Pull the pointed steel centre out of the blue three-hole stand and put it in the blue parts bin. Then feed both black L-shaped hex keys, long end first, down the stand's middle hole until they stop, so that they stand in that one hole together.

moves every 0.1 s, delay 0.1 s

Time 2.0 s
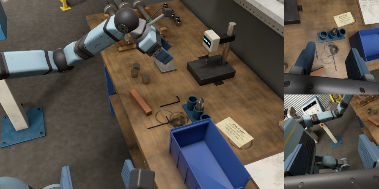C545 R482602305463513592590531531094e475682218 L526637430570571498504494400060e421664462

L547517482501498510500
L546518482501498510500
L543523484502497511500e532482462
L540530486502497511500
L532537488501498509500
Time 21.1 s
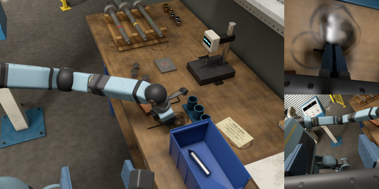C545 R482602305463513592590531531094e475682218 L525704416533594512535500406003e420679451

L506476501500504491500
L510474502500506488500
L513478503500507485500
L515481503501507484500
L516482503501507484500
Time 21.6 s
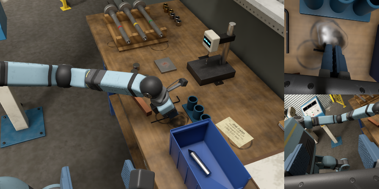C545 R482602305463513592590531531094e475682218 L530692417553584508525494403003e418677455

L516481503500508483500
L516482503500507483500
L516483503500507484500
L516483503500507484500
L515482503500507483500
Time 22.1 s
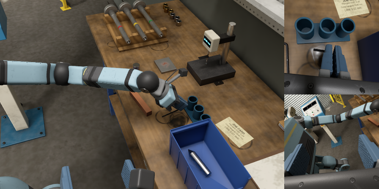C545 R482602305463513592590531531094e475682218 L539682419577564500509490401003e415678458

L515482503501508483500
L515482503501508484500
L515483503500507484500
L515484502500507484500
L515485501500507484500
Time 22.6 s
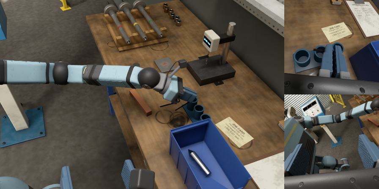C545 R482602305463513592590531531094e475682218 L548672420592537488491491401003e414678459

L515485501500507483500
L516487501501507483500
L516490500501507485500
L515494498500507486500
L512498498500505489500
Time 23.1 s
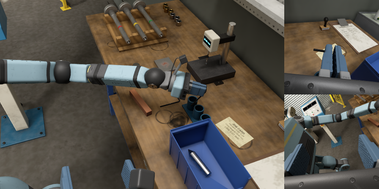C545 R482602305463513592590531531094e475682218 L557665421597509476476497403003e417673459

L508500499500503493500
L505501498500502496500
hold
hold
hold
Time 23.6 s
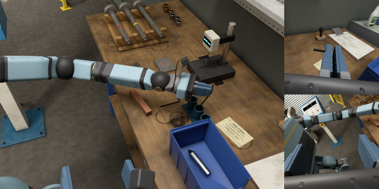C545 R482602305463513592590531531094e475682218 L560665420596499471471500404003e419670459

hold
L499505501
L498510501
L498518501
L497524501
L496526500
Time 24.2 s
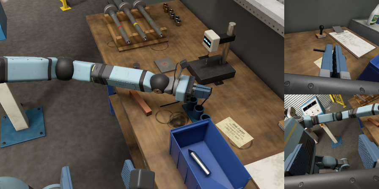C545 R482602305463513592590531531094e475682218 L559671420596499471471500404003e418673459

L496525500
L498518500
L499512500
L499506500
hold
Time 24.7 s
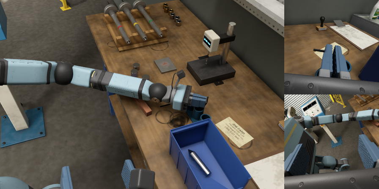C545 R482602305463513592590531531094e475682218 L558681420596499471471500404003e416677457

hold
hold
L500501501500500500513
hold
hold
hold
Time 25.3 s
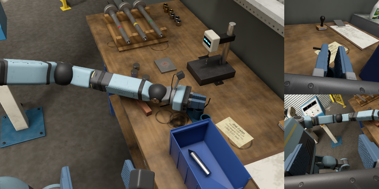C545 R482602305463513592590531531094e475682218 L558682420596499471471500404016e416677457

L497498501500500501500
L491498502
L485498506500498504500
L480497511500496509500
L480497514500494513500e481514506
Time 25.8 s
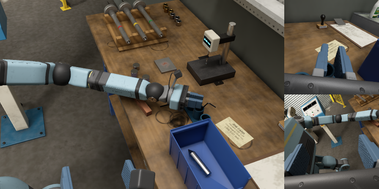C545 R482602305463513592590531531094e475682218 L553681422596504473474498404016e410682459

L485499514499493516500e488506505
L490501515499493517500e495501504
L491502514500493517500e499496505
L491503513500493517500
L491501513499493517500
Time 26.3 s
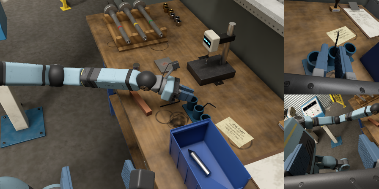C545 R482602305463513592590531531094e475682218 L545681430593533486488491401016e407682462

L491502514499493518500
L491504513500493518500
L492504512500493517500
L492505511500493517500
L492506510500493517500
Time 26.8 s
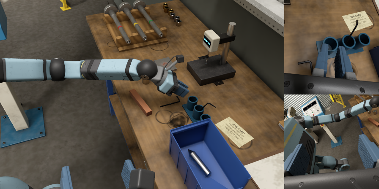C545 R482602305463513592590531531094e475682218 L540683437579561497505489401016e410675464

L492509510500492518500
L493510509500492518500
L494511507499493517500
L495513506499493517500
L495515505500493518500
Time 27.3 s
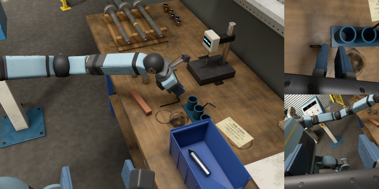C545 R482602305463513592590531531094e475682218 L536688442554584505522492403016e417670462

L496515504500493517500
L497516502500494515500
L497514501500495512500
L498510501500497508500
L500505500500498504500
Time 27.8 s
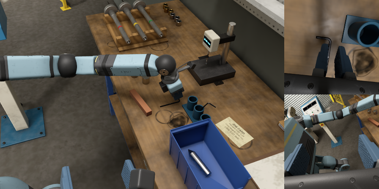C545 R482602305463513592590531531094e475682218 L534696444528595509534499406016e424666457

L500502500500499502500
hold
hold
L502503501
L504508502
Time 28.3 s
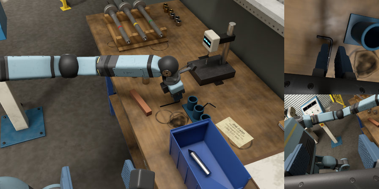C545 R482602305463513592590531531094e475682218 L534698444526596510535500406016e425666456

L506513502
L507516502
L505514501
L502510500
L500505500
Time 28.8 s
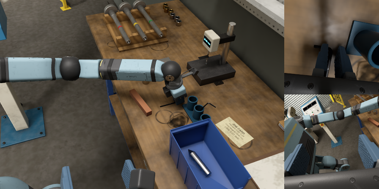C545 R482602305463513592590531531094e475682218 L537704444526596510535500406016e426667453

hold
hold
L500502500500500500484
hold
hold
hold
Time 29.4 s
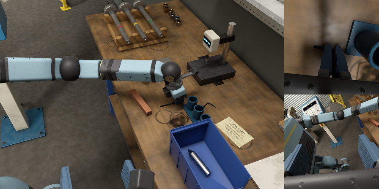C545 R482602305463513592590531531094e475682218 L537704444526596510535500406005e426667453

L500501501
L500496501500501498500
L501489500500502496500
L503480498500503492500
L505475496500505488500
L507477493500506485500
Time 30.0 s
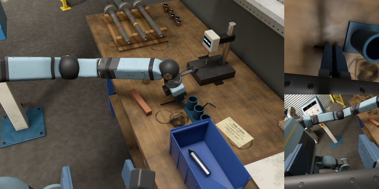C545 R482602305463513592590531531094e475682218 L538698444535593509531497405005e423667457

L509480491500506484500
L509482490501507484500
L509483490501507483500
L509483489500507483500
L509483489500507483500
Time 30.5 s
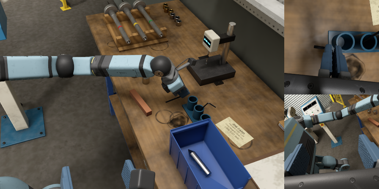C545 R482602305463513592590531532094e475682218 L543687439562578504517491402005e418670460

L509483489500507483500
L509483489501507483500
L509483490501507484500
L509483489500507483500
L509483489500507483500
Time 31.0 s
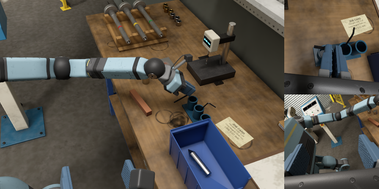C545 R482602305463513592590531531094e475682218 L548678433583555495501490401005e415674461

L508485489500507483500
L509485489501507483500
L509486489501507483500
L510487490500507484500
L511489490500507484500
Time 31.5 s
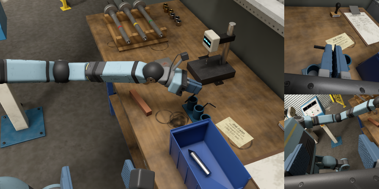C545 R482602305463513592590531531094e475682218 L553670427595526483484494401005e414677459

L511492491500506485500
L510496492500505486500
L508499495500504490500
L506502497501503494500
L503501499
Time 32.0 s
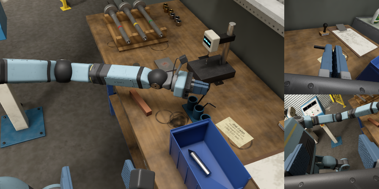C545 R482602305463513592590531531094e475682218 L558667423596503474474499403005e417673459

hold
hold
L500504501500499500500
L499510501500498500500
L499518501499497500500
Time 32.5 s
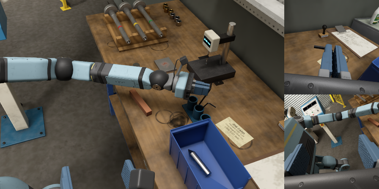C545 R482602305463513592590531531094e475682218 L559668423597502474474500403005e417675458

L499523501499497500500
L498527502500496500500
L497526502500496500500
L498519501
L499511500
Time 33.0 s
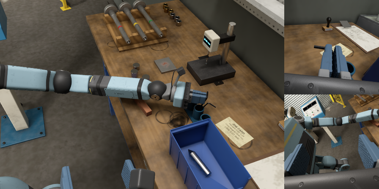C545 R482602305463513592590531531094e475682218 L557681424598502480480500402005e414686450

L500505499
hold
L500501500
L500501500500500500500
L500501500500500500525
hold
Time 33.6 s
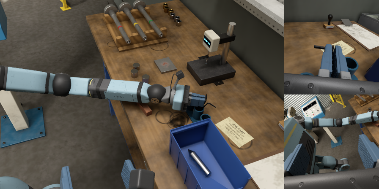C545 R482602305463513592590531531094e475682218 L557683424598502480480500402005e414686450

hold
hold
L499499501
L494498502
L487496503500500501500
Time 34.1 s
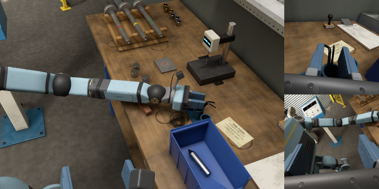C545 R482602305463513592590531531094e475682218 L557683424598502480480500402030e413687451

L479489504501500505500
L474482506503500509500e481503516
L475479506503500513500e487493521
L480477504503500517500e496483522
L483477503504500518500
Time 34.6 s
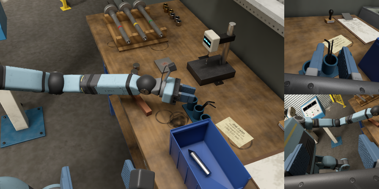C545 R482602305463513592590531531094e475682218 L545675426596518480480500402030e405686459

L484477503504500518500
L485478504504500517500
L487481503503501515500
L491487502502501511500
L494492501502500507500
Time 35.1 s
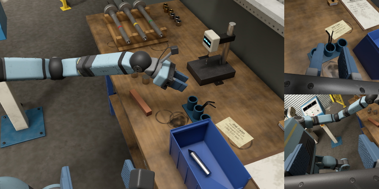C545 R482602305463513592590531532094e475682218 L537664428586548482480500402030e408674467

L497496501
hold
hold
hold
hold
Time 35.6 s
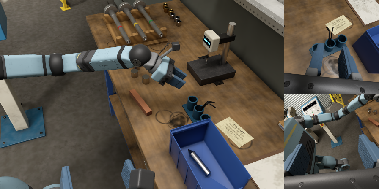C545 R482602305463513592590531531094e475682218 L536662428584551483480500402030e408673467

hold
hold
hold
hold
hold
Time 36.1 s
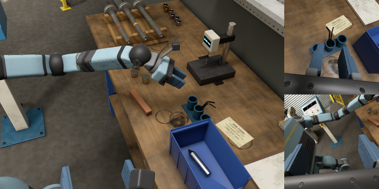C545 R482602305463513592590531531094e475682218 L536662428584551483480500402030e408673467

done
